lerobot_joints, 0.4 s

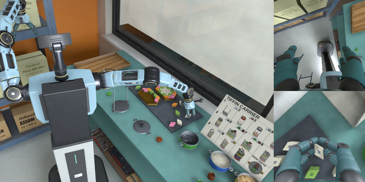R joints 56 131 -117 67 -56 40 -51, -97 -796 45, -14 -31 -94, -91 42 0, 0, tips 19 -9 128, 19 6 127, -19 18 131, -19 -20 130. L joints 143 9 -134 42 -33 111 -67, 511 164 439, 0 0 -100, 0 -100 0, 112, tips 19 66 131, 19 -66 131, -19 -66 131, -19 66 131. Torso joints 632. Base. Camera -946 9 1083, 71 -32 -62, -35 -93 8
{"right_j1.pos": 55.7, "right_j2.pos": 131.2, "right_j3.pos": -116.6, "right_j4.pos": 67.2, "right_j5.pos": -55.9, "right_j6.pos": 40.2, "right_j7.pos": -50.7, "right_grip.pos": 0, "right_thumb_x.pos": 18.6, "right_thumb_y.pos": -9.4, "right_thumb_z.pos": 128.3, "right_index_x.pos": 18.6, "right_index_y.pos": 5.8, "right_index_z.pos": 127.0, "right_middle_x.pos": -18.6, "right_middle_y.pos": 17.6, "right_middle_z.pos": 130.7, "right_ring_x.pos": -18.6, "right_ring_y.pos": -19.9, "right_ring_z.pos": 130.5, "left_j1.pos": 142.9, "left_j2.pos": 8.7, "left_j3.pos": -134.5, "left_j4.pos": 41.9, "left_j5.pos": -33.4, "left_j6.pos": 111.3, "left_j7.pos": -67.3, "left_grip.pos": 100, "left_thumb_x.pos": 18.6, "left_thumb_y.pos": 66.1, "left_thumb_z.pos": 131.0, "left_index_x.pos": 18.6, "left_index_y.pos": -66.1, "left_index_z.pos": 131.0, "left_middle_x.pos": -18.6, "left_middle_y.pos": -66.1, "left_middle_z.pos": 131.0, "left_ring_x.pos": -18.6, "left_ring_y.pos": 66.1, "left_ring_z.pos": 131.0, "t1.pos": 632.5, "forward.pos": 0.0, "left.pos": 0.0, "turn_left.pos": 0.0}

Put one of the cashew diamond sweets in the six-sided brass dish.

{"right_j1.pos": 48.3, "right_j2.pos": 136.7, "right_j3.pos": -108.4, "right_j4.pos": 80.0, "right_j5.pos": -60.1, "right_j6.pos": 39.0, "right_j7.pos": -46.6, "right_grip.pos": 0, "right_thumb_x.pos": 18.6, "right_thumb_y.pos": -9.6, "right_thumb_z.pos": 128.6, "right_index_x.pos": 18.6, "right_index_y.pos": 4.3, "right_index_z.pos": 126.4, "right_middle_x.pos": -18.6, "right_middle_y.pos": 5.0, "right_middle_z.pos": 126.6, "right_ring_x.pos": -18.6, "right_ring_y.pos": -7.2, "right_ring_z.pos": 126.6, "left_j1.pos": 142.9, "left_j2.pos": 8.7, "left_j3.pos": -134.5, "left_j4.pos": 41.9, "left_j5.pos": -33.5, "left_j6.pos": 111.2, "left_j7.pos": -67.3, "left_grip.pos": 100, "left_thumb_x.pos": 18.6, "left_thumb_y.pos": 66.1, "left_thumb_z.pos": 131.0, "left_index_x.pos": 18.6, "left_index_y.pos": -66.1, "left_index_z.pos": 131.0, "left_middle_x.pos": -18.6, "left_middle_y.pos": -66.1, "left_middle_z.pos": 131.0, "left_ring_x.pos": -18.6, "left_ring_y.pos": 66.1, "left_ring_z.pos": 131.0, "t1.pos": 633.0, "forward.pos": 0.0, "left.pos": 0.0, "turn_left.pos": 0.0}
